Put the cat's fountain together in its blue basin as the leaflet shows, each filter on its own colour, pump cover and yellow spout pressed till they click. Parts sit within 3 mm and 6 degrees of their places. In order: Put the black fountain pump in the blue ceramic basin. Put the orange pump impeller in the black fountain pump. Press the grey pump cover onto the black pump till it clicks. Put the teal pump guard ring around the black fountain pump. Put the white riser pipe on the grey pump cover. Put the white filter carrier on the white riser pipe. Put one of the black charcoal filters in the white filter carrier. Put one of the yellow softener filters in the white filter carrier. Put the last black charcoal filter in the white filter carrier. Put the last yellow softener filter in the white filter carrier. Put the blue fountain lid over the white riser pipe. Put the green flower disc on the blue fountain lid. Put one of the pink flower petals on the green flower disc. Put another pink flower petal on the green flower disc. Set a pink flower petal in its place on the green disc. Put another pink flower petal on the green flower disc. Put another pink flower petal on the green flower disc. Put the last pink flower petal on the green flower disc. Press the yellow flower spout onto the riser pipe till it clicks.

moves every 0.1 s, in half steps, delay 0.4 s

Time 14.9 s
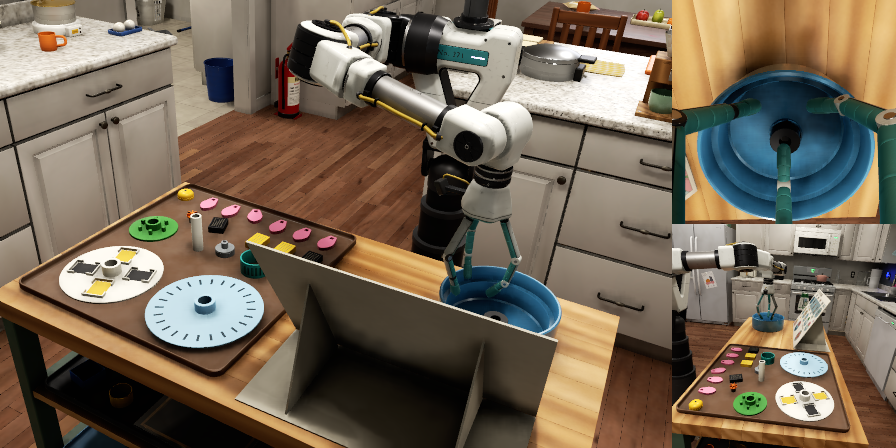C530 R569658480500600499586501550053t500467700i529516699m471516699e500574532

R356500584
R356502584
R356504584
R356504584
R356504584e411508639
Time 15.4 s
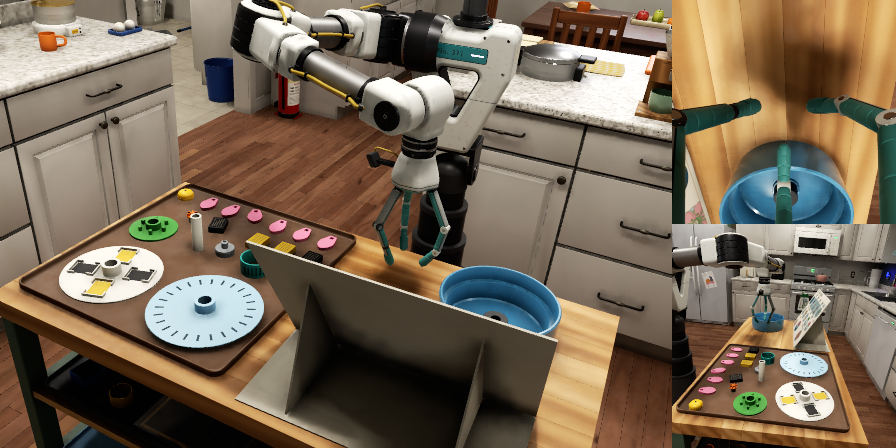C530 R541655496500600499586501551053t500467700i529516699m471516699e473570548

R358504585502498500500
R358504585
R358504585
R356504584
R356504584e461524653
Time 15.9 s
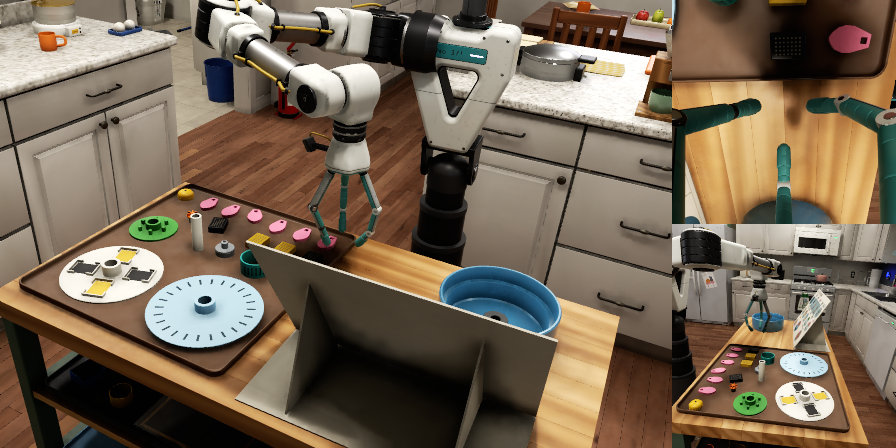C530 R512656512500600499586501551053t500467700i529516699m471516699e452571572

R356504584501498502500e472524650
R356504584e483520644
R356504584
R356502582
R358500583
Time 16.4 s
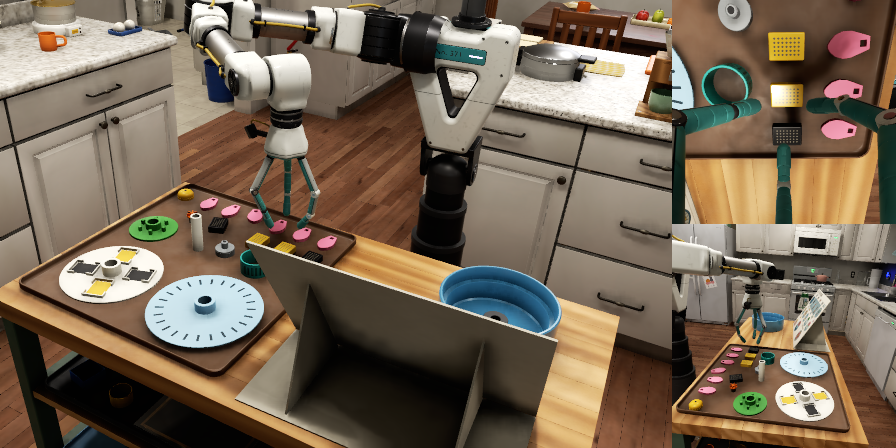C530 R483657528501600499586500552053t500467700i529516699m471516699e440575602

R361498581
R370500575
R384504569
R406512555
R430520543
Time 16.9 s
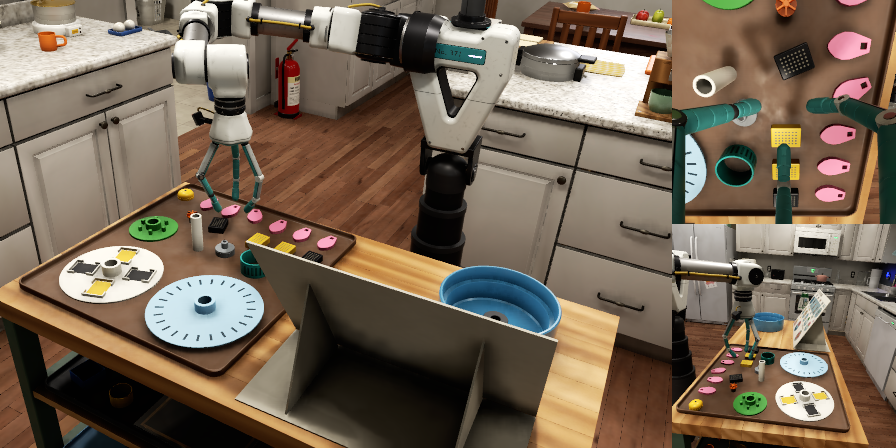C530 R455658543500600499585500553053t500467700i529516699m471516699e437580628

R458524527
R478524515
R492516506
hold
hold
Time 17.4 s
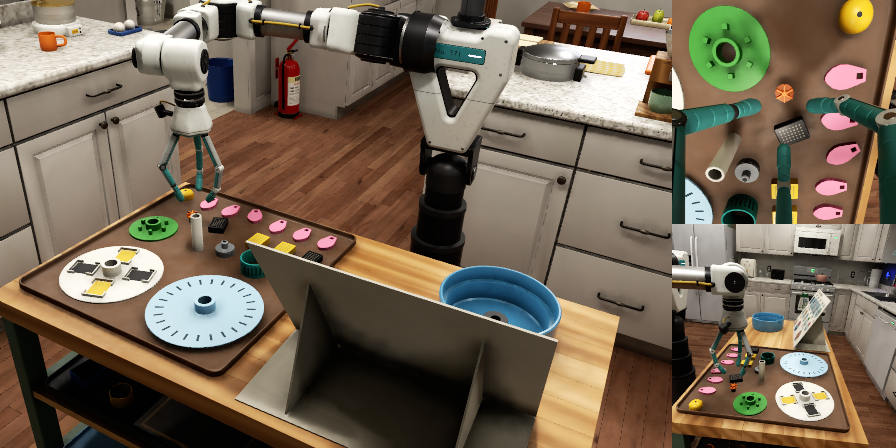C530 R435661555500600499585500552053t500467700i529516699m471516699e439585643

hold
hold
R504506501t500503500i498499500m502499500
R502518500t500505500i496498500m504498500
R501534502500498500500t500505500
R500544502t500505500i496498500m504498500
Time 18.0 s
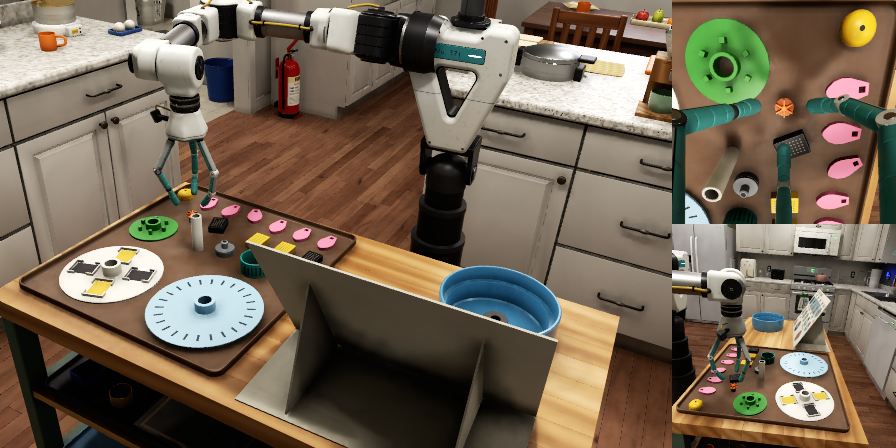C530 R432664556500600500585500552053t500467700i529516699m471516699e440586645

R501542502t500505500i496498500m504498500
R501532502t500503500i496498500m504498500
R504518501t500505499i495497499m505497499
Rt500501500i499500500m501499500
R504502501t500499500i500500501
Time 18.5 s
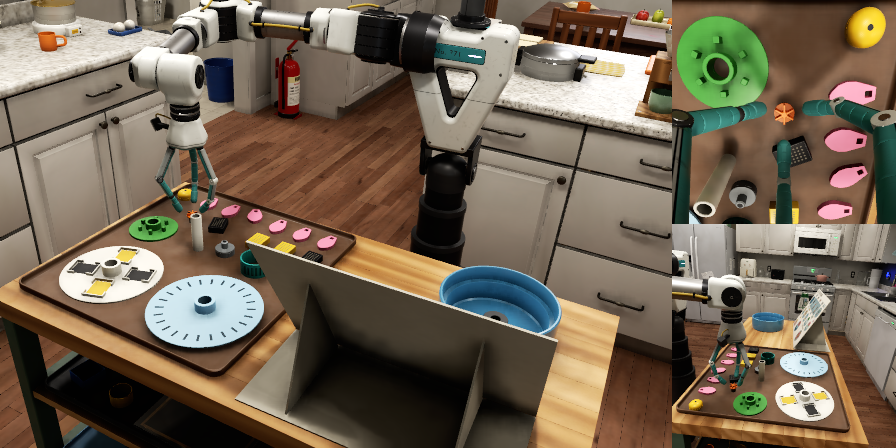C530 R432669556500600500585500553041t500474700i524514699m476514699e439586644

hold
hold
hold
Rt500503500i497498499m502499500
Rt500508500i492495499m506496500
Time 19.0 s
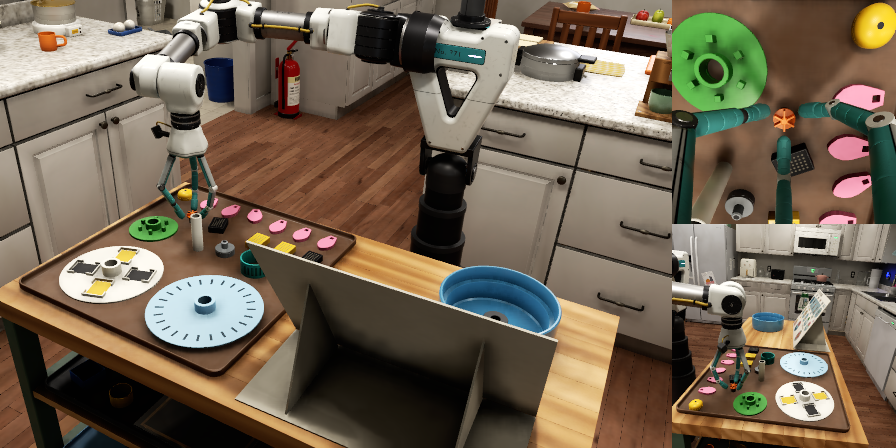C530 R432673556500600500585500553034t500477699i521512700m480512699e439587644

Rt500503500i499499500m501499500
Rt500504499i494496499m506497499
Rt500509497i488493496m512494496
Rt500513496i483491494m516491495
hold
Rt500510497
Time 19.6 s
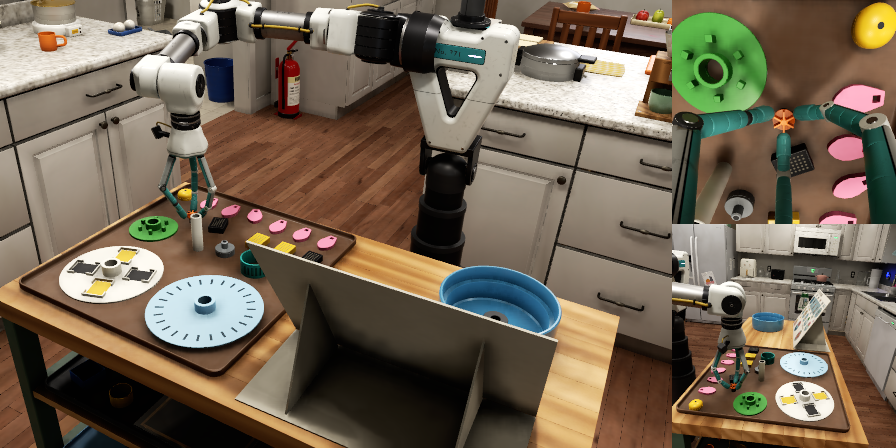C530 R432673556500600500585500553025t500481699i516509699m483509699e439587644

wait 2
R502486500
R504472501
R514452495
R530438487e496486491
R561440468e493482471
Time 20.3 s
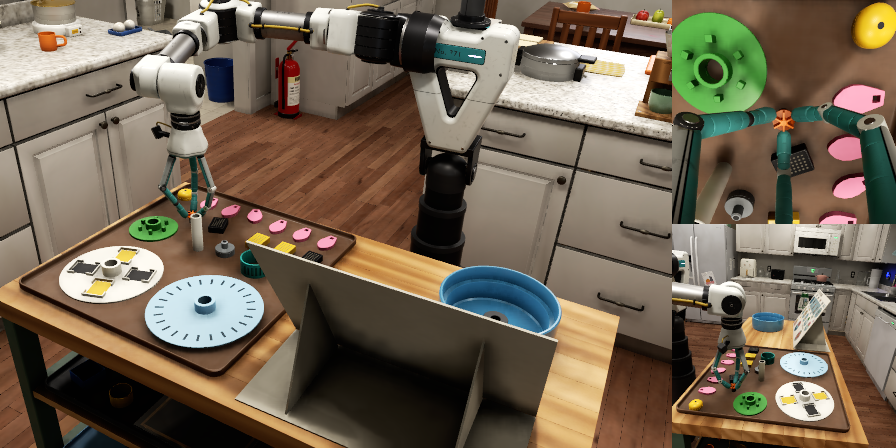C530 R432673556500600500585500553018t500484698i513508699m486508699e439587644

R595454449e489478452
R623472433e487478427
R640482425e487476408
R649486421e494472391
R651486420
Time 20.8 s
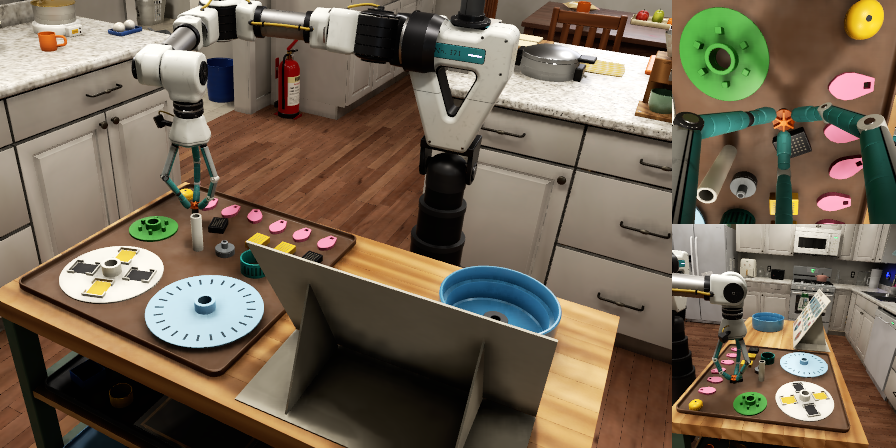C530 R435665554500600499585500553018t500484698i513508699m486508699e439585643

R653484420i486491495
R653482420
R653482420e517474364
R653482420e529472357
R654482418e537474355
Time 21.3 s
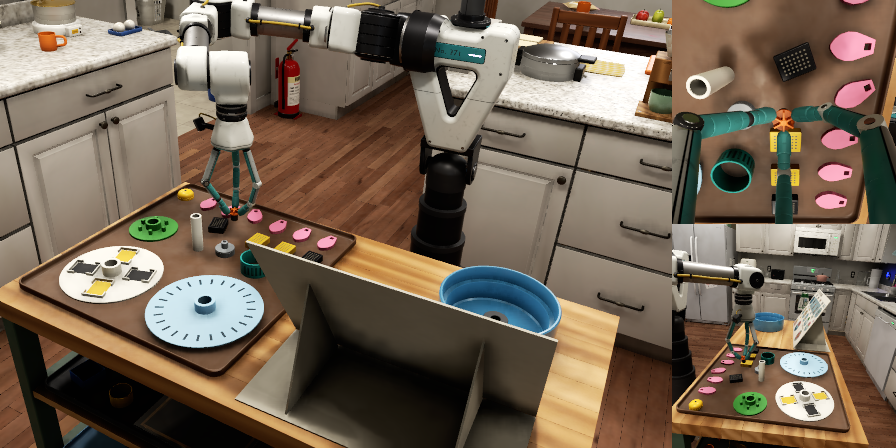C530 R461661540499600500585501553018t500484698i513508699m486508699e437580625

R652482418e548476355
R652482418e558482356
R651482420e569480358
R653482420
R653482420
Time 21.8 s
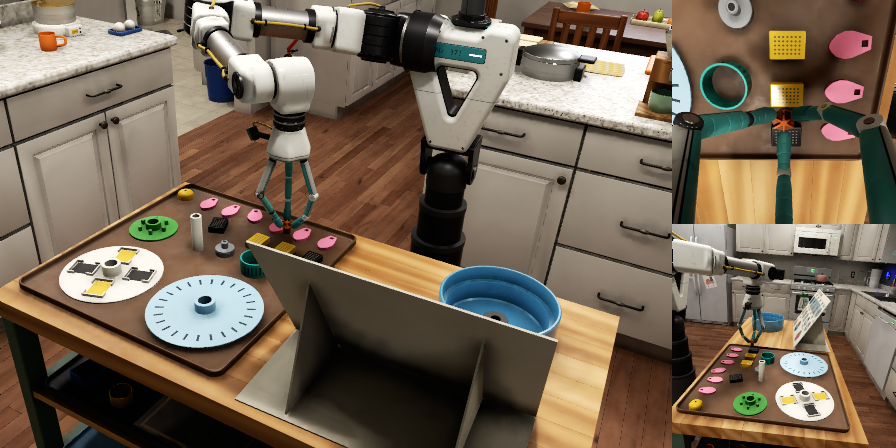C530 R490658524499600500585501553018t500484698i513507699m486508699e441574596

R653482420
R653482420
R653482420
R653484420
R653490420e629496402
